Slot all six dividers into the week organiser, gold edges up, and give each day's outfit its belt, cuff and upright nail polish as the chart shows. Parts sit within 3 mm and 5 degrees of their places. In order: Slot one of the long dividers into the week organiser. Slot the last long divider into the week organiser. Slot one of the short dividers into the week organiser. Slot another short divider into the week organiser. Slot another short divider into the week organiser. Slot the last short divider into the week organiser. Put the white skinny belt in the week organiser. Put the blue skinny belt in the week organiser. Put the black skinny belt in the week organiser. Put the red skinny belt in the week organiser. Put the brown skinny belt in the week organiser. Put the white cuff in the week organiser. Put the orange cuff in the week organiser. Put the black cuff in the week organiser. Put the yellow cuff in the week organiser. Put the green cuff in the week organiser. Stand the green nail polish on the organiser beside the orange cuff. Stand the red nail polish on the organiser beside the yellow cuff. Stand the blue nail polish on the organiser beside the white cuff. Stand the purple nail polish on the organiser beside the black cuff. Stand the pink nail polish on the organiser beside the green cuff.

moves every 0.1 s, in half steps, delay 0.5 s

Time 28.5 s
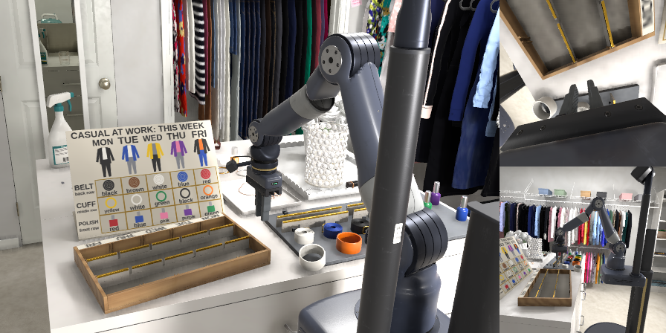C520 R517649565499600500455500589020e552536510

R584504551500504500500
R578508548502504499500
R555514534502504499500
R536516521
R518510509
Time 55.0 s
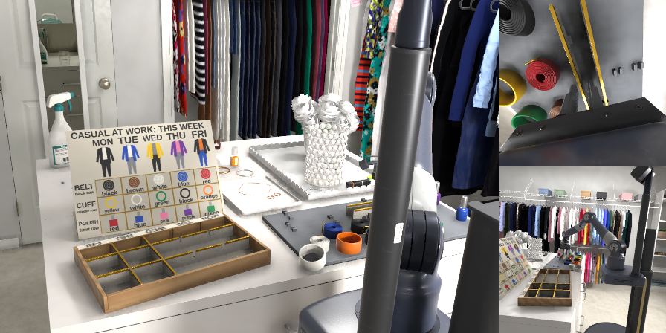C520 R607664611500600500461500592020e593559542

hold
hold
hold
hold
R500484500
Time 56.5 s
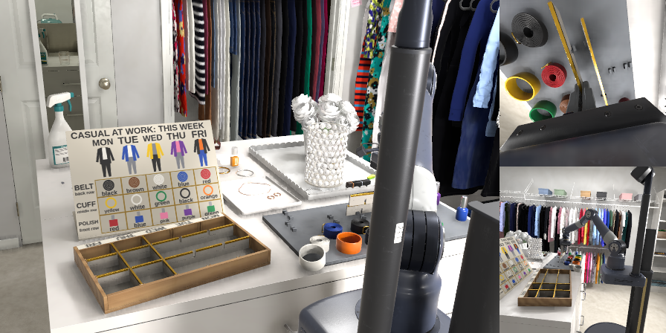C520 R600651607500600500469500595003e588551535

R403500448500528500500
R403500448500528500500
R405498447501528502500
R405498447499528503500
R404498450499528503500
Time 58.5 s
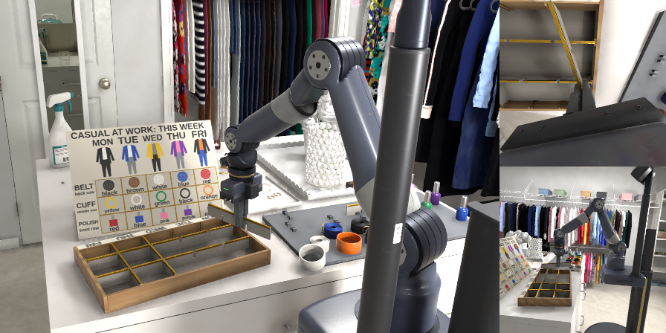C520 R493650552501600501568499573003e540539506

R461516478498512501500
R482510491501506502500
R496502497501502502500
hold
hold
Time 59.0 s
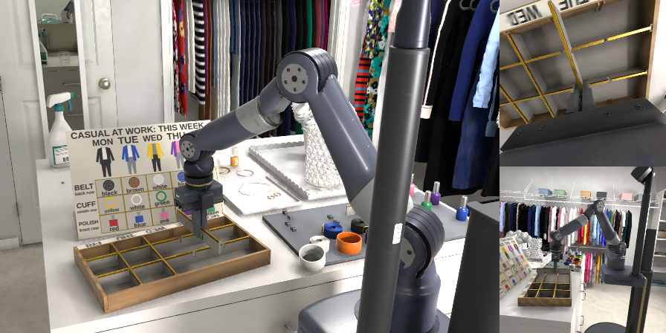C520 R469653539501600500584500554003e528545502

hold
hold
R504498500
R506498499
hold
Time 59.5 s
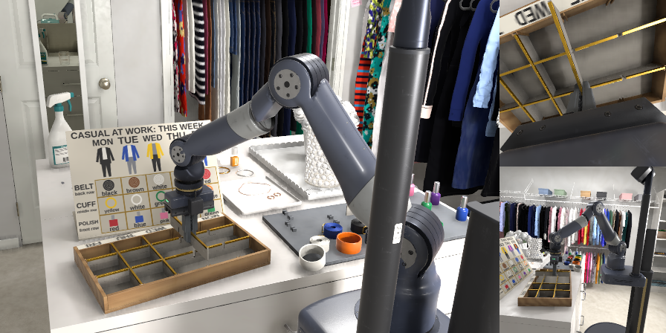C520 R467654539500600500585500553003e526547502

hold
R503498501
hold
R502502499
R504512498
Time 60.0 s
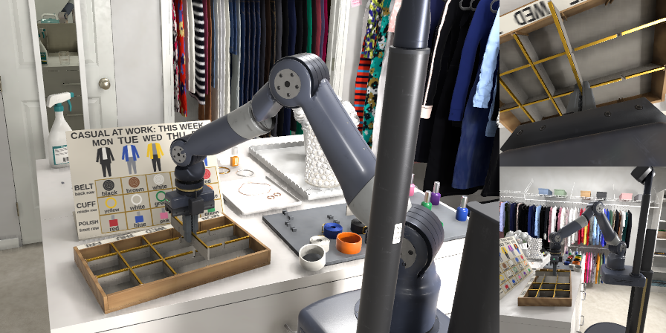C520 R468654539500600500585500553003e526546502

R504520498500498500500
R504520498
R502522499
R502526499
R504530498
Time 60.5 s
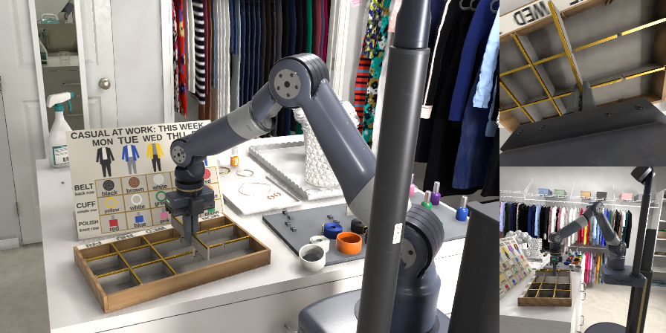C520 R468656539500600500585500553003e526547503

R504532498
R503524501
R503510501
hold
hold
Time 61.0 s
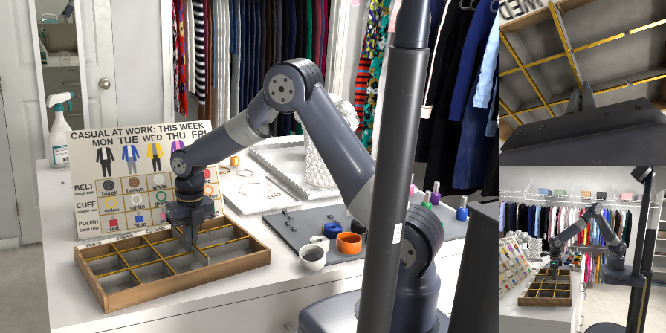C520 R468662538500600500585500553003e523550504

R502502499500500500517
hold
hold
hold
hold
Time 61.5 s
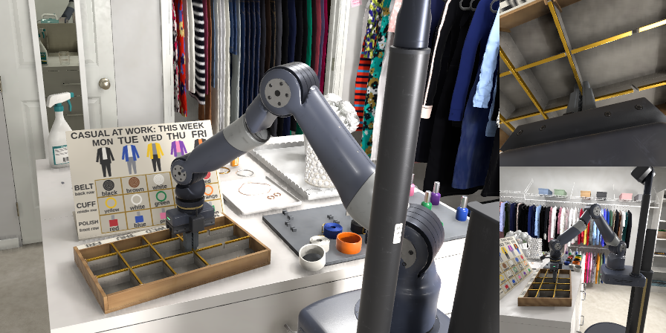C520 R468665539500600500584500554004e522551505

hold
R503480501
R503458501
R502436499
R506428499500498500500
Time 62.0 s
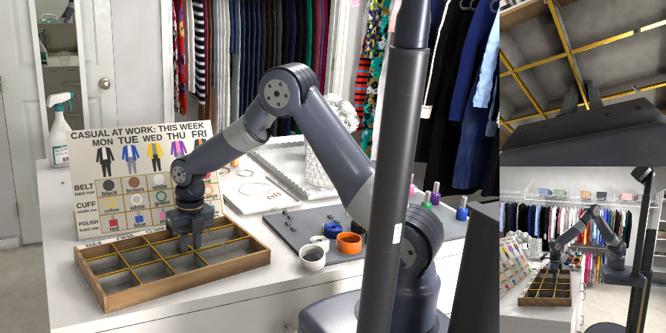C520 R468666539500600500584500554020e521552505

R522440510500492500500
R542456524500486500500
R566474537500480500500
R582486548500476500500
R591494552500474500500
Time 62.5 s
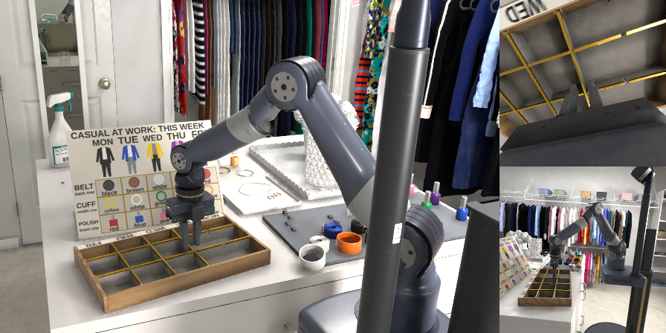C520 R468654539500600500584500554020e526546502

R593498553500474500500
R593500552499474498500
R593500553499472498500
R591500552500474500500
R593500553502474499500
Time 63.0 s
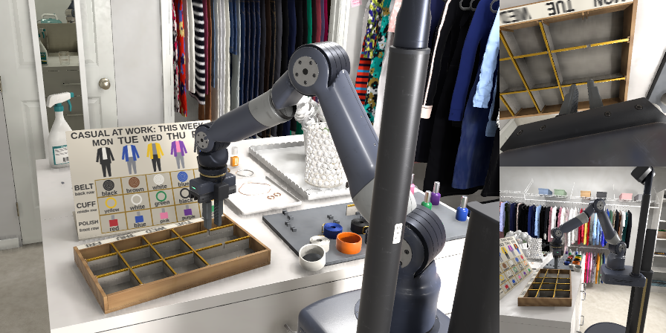C520 R488647551499600500571500571020e538540505

R593500552502474499500
R591500552500474500500
R593500553500474500500
R593502553500474500500
R593500553502472499500
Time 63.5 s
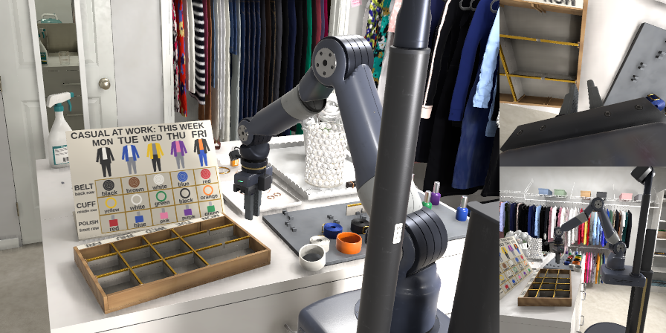C520 R511648564500600500553500585020e549537510

R591500552501472497500
R593500552499474498500
R593502552500474500500
R593502553502474499500
R590502551502474499500
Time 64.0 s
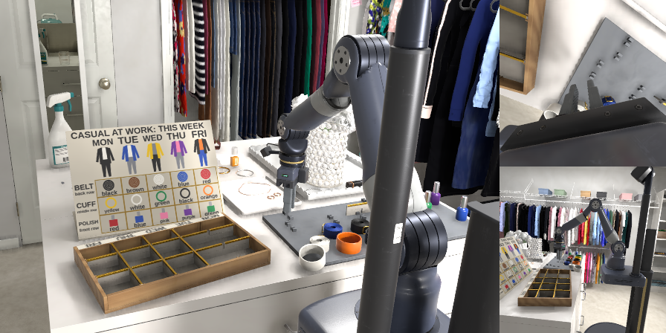C520 R535648579499600500530500595020e560538517

R591500552500472500500
R591500552500474500500
R591500552500474500500
R593502553502474499500
R593502552502474499500
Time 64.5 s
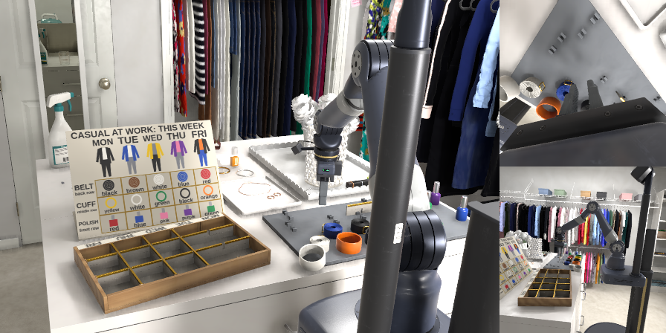C520 R560649593500600500505500600020e570542525

R590502551500474500500
R587504550500474500500
R578508545502476499500
R557512533502482499500
R535516519502488499500
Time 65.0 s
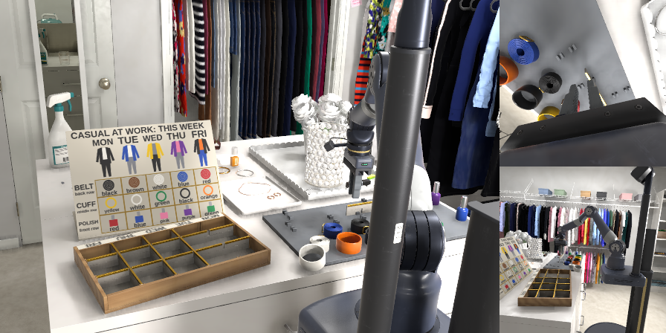C520 R585649608499600500480500598020e582550535

R517510508
R504502500
hold
hold
hold
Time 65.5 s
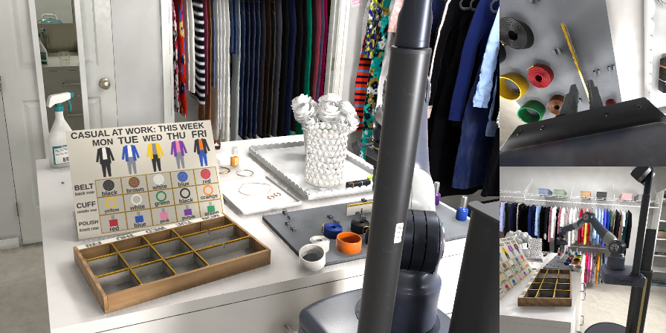C520 R604653619499600500461500592020e590560543

hold
R499498498
R496498497
hold
hold
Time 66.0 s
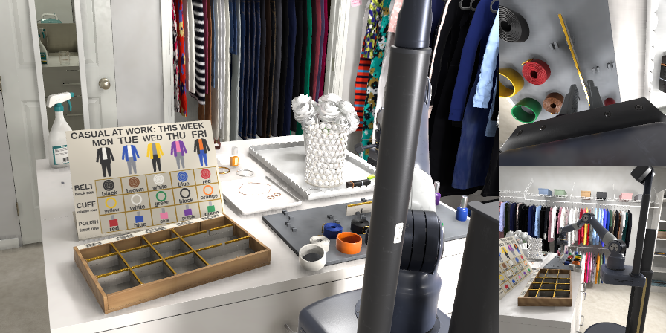C520 R604653619500600500461500592020e591561543

hold
R501514497
R504530498
R502540499
R501542497
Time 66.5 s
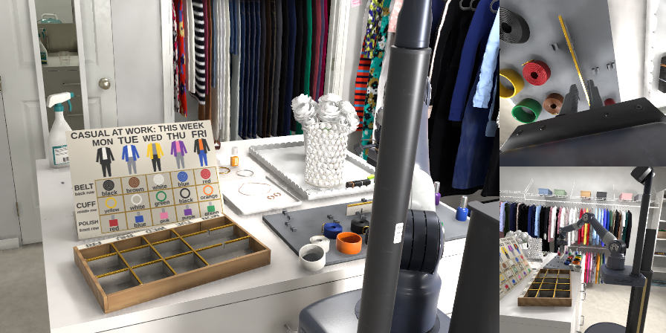C520 R603652619500600500461500592020e590560543

R498536496
R501522497
R499512498
hold
hold
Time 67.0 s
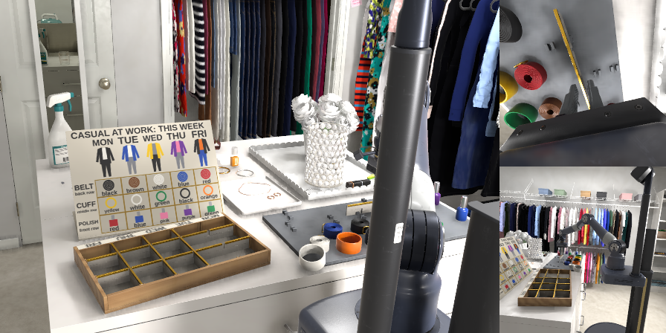C520 R604661619500600500461500592020e591564545

R501496497499500498480
hold
hold
hold
hold
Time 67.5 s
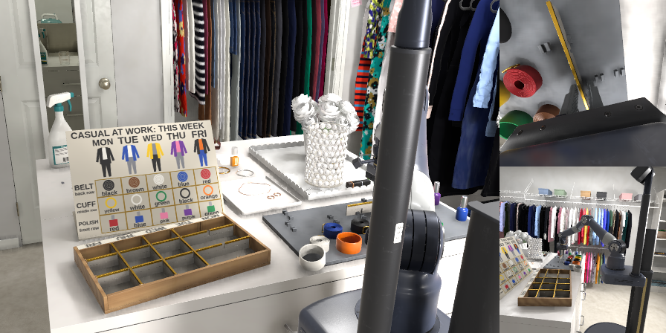C520 R604664619500600500461500592020e591565546

hold
R499484498
R499468498
R499452498501502502500
R493444494501504502500
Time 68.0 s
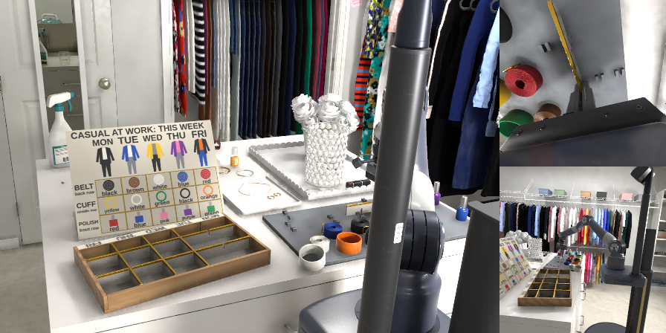C520 R604664619501600500461501592003e591565546

R474450481500512500500
R447462467500520500500
R427478457500526500500
R415488449500528500500
R409496443498530501500
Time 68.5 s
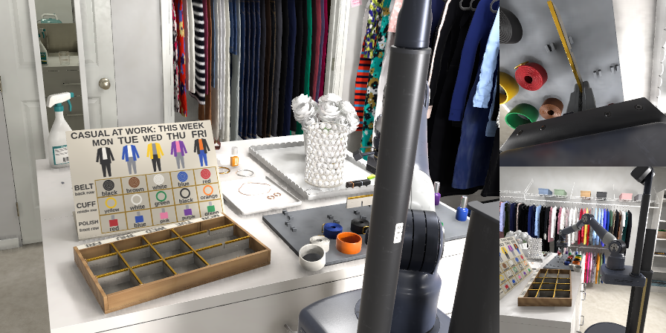C520 R603655619500600500462500593003e590561543

R409498443498530501500
R408498446500532500500
R408498446500532500500
R410498445498530501500
R410498445498530501500
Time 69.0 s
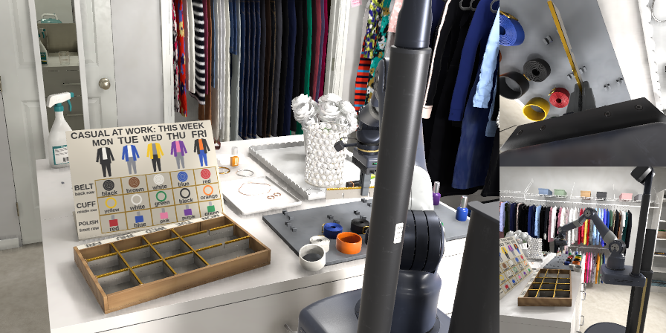C520 R584650607500600500485500599003e581549535

R410498445500530500500
R410500445500530500500
R409500443501530502500
R410498445501530502500
R408498444498532501500
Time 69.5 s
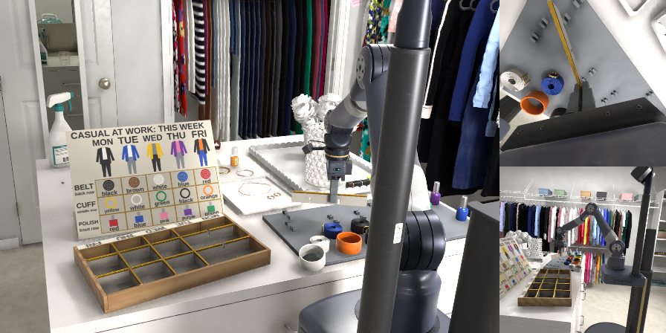C520 R559650593500600499515501599003e569542526

R409500448498530501500
R411500447500530500500
R410500445501530502500
R411500447501530502500
R410500445498532501500
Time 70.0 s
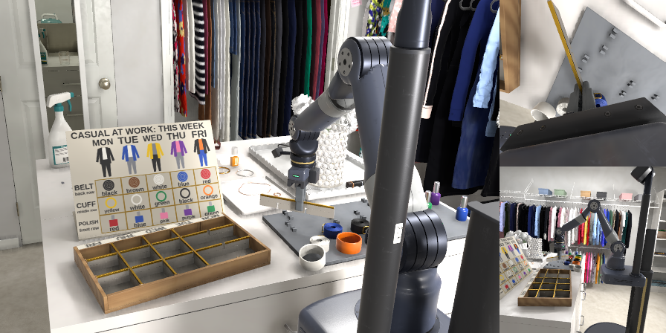C520 R534650578500600500543500590003e558539518

R410498445498532501500
R411500447501530502500
R416504449501528502500
R422506452500526500500
R444512465498522501500
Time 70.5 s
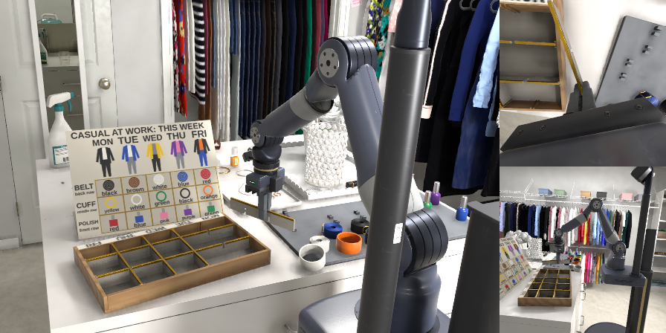C520 R506650562500600499569500572003e547539511

R466514479499514503500
R486510489
R496502497500502500500
hold
hold
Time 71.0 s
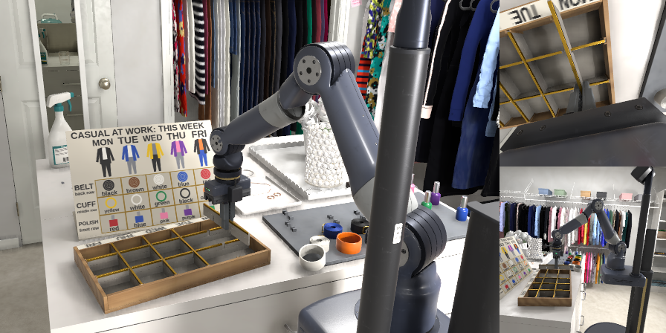C520 R487652550500600499583500555003e536542507

hold
hold
R504498500
R507498501
hold
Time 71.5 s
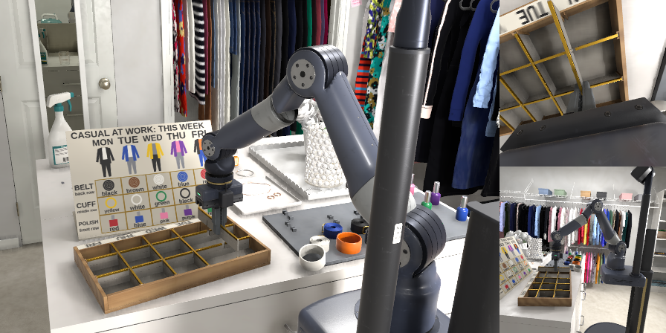C520 R485654549500600499585501553003e535543507

hold
hold
R501508497
R501518497
R501522497501498502500
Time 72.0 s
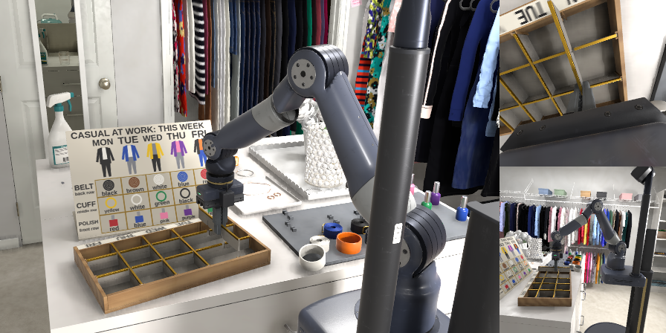C520 R485653549500600499585501553003e535543507

R504520498
R504524498
R502532499
R502532499
R504530498
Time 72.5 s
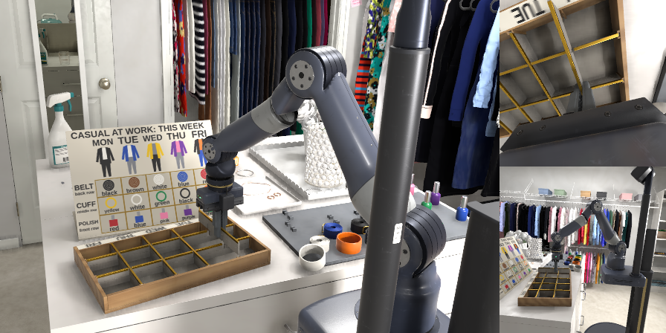C520 R485657549500600499585501553003e534544508

R502518499500500500500
hold
hold
R502502499500500500517
hold
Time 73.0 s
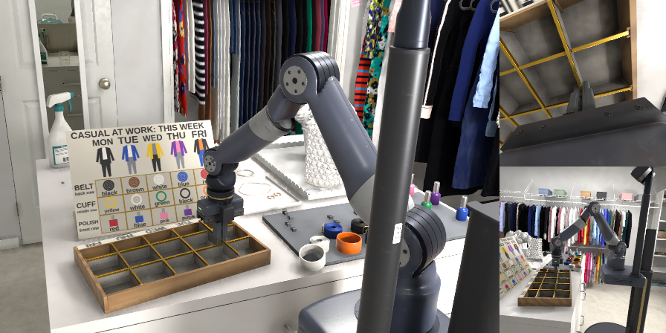C520 R485665549499600499584501554003e531547510

hold
hold
hold
hold
R502478499
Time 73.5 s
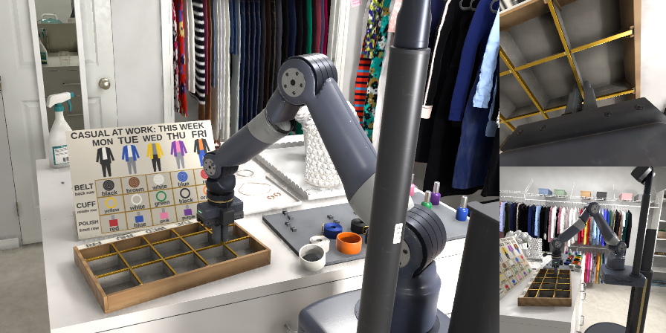C520 R485666549500600500584501554016e531548511

R502454499
R504436498500502500500
R506430499500506500500
R526440503500516500500
R548460504500528500500
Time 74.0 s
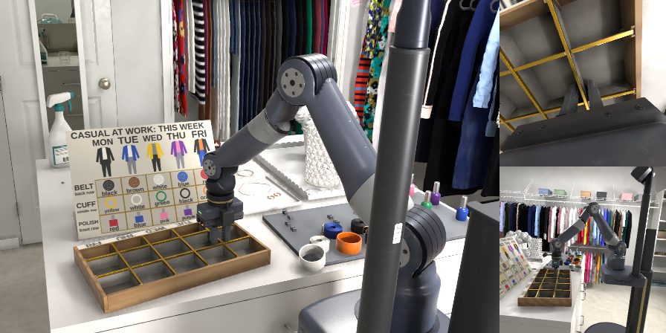C520 R485664549500600499584501554020e531547510

R564478505500534500500
R571490506500536500512
R575498509499538498500
R574500507499538498521
R576502506500536500500
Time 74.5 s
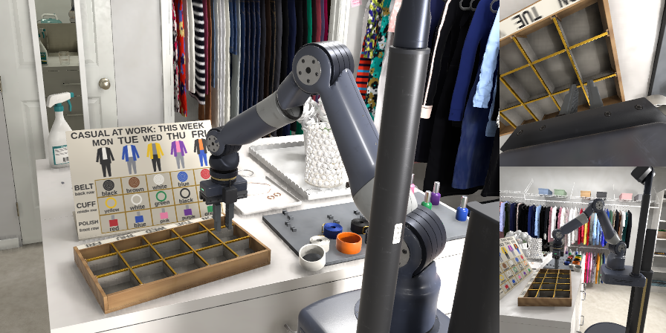C520 R490649550499600500590501543020e540539505

R574502507502536499516
R574502507502538499500
R574502507500538500516
R576502506500536500500
R574502507499536498507
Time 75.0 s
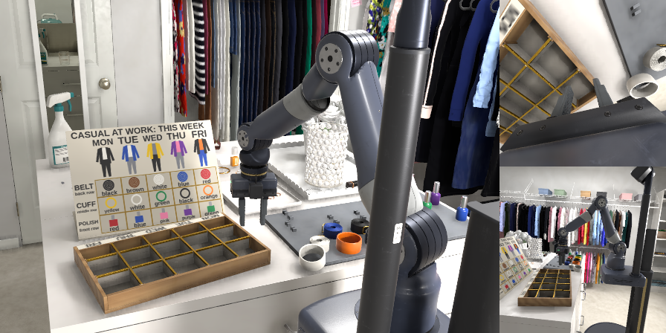C520 R512648552499600500600501506048e550534504

R571502506499536498500
R571504506502536499500
R574506507502536499500
R571508506499536498500
R555514505500530500500
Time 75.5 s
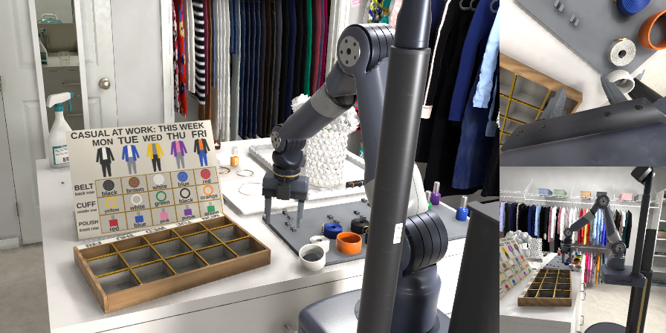C520 R530649554499600500597501475073e559531503

R541518503502524499500
R522512501499514498500
hold
R502500499500500500500
hold
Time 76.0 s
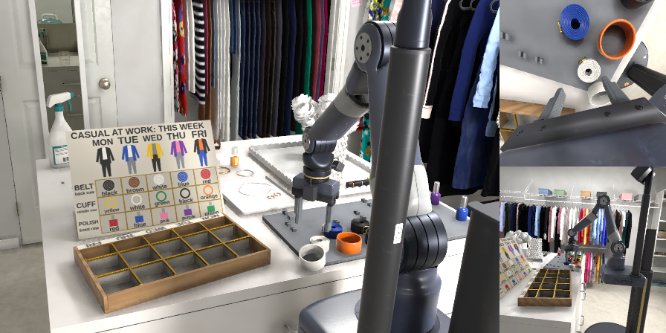C520 R548652556499600500583501445073e566530504

hold
R500498500
hold
R500510500
R498532496
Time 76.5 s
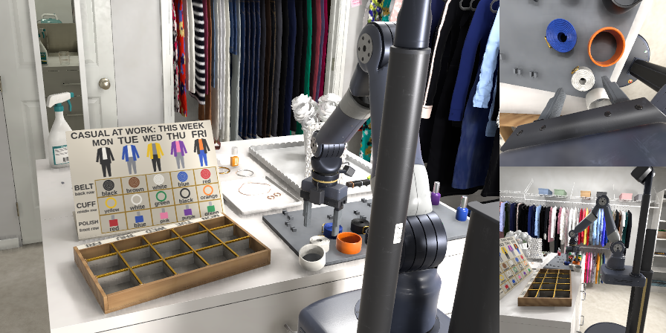C520 R551653556500600500580500440073e567530505

R497540495
R501532497
R502524499
R502518499
R500510500
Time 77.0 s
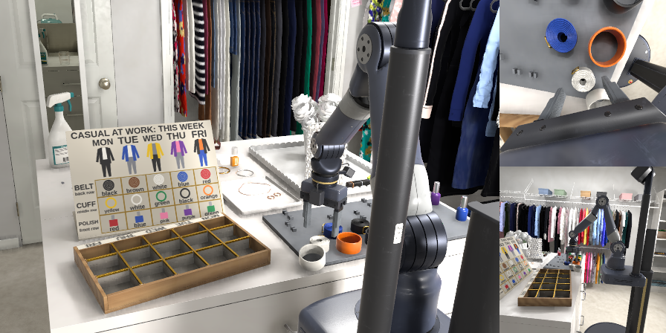C520 R550656556500600500580500440073e566531507

R502504499
hold
R502498499500500500460
R500498500500500500460
R500500500502500499460
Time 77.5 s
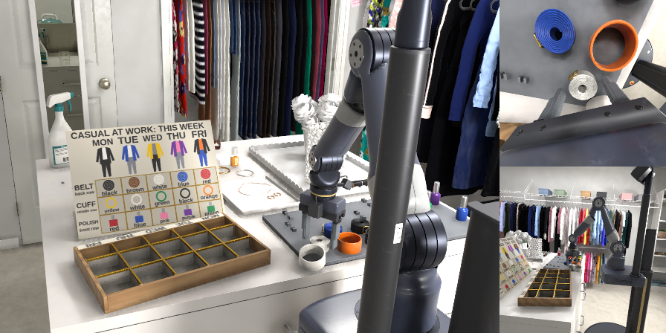C520 R550663556500600500580500440073e564534512

R501500497500500500460
R501500497500500500490
R502500499500500500490
R502500499500500500490
hold
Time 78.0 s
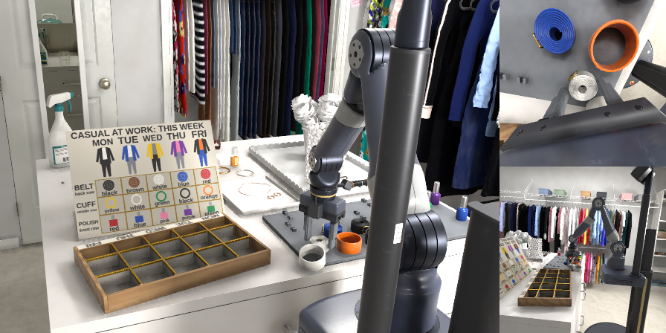C520 R550663556500600500580500440054e564534512

hold
hold
hold
hold
hold
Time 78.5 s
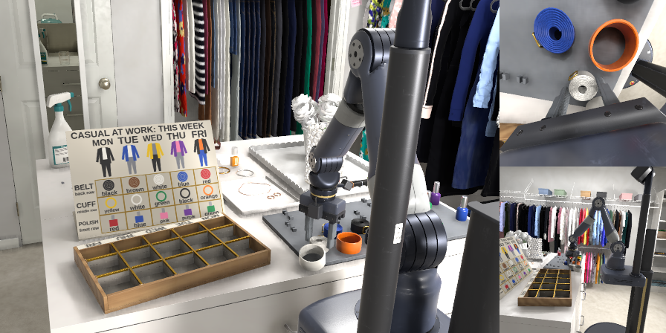C520 R550663556500600500580500440054e564534512

R500502500
hold
hold
R500484500
R499464498
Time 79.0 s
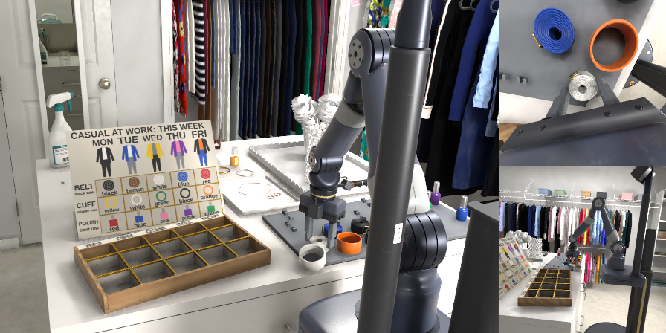C520 R550663556500600500580500440054e564534512

R496448497500498500500
R489444494500496500500
R464456484500494500500
R437472474500490500500
R419484467500488500500
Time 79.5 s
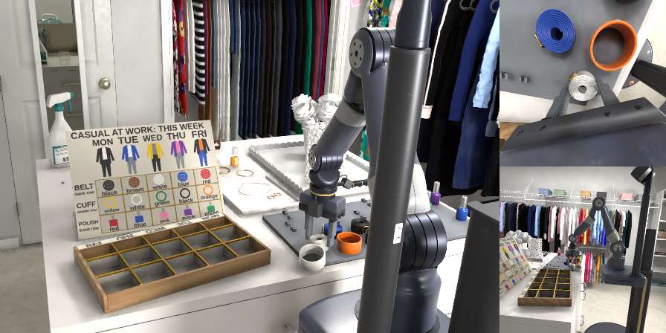C520 R550658555500600500580500440054e565533509

R409492461501488502500
R408498459499488503500
R406500460498486501500
R404500461500486500500
R406500460501486502500
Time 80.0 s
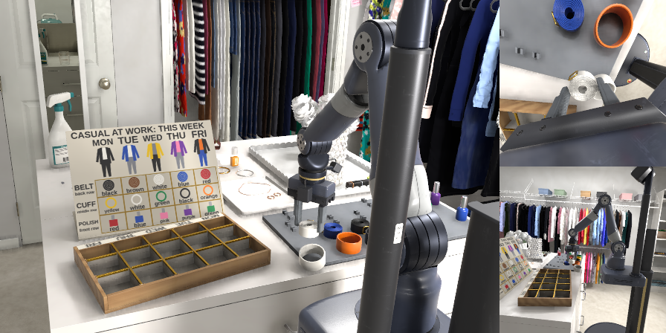C520 R537649550501600500584500446054e563529500

R409502461499486503500
R407500462499488503500
R406500460498488501500
R406500460500486500500
R409502461501486502500
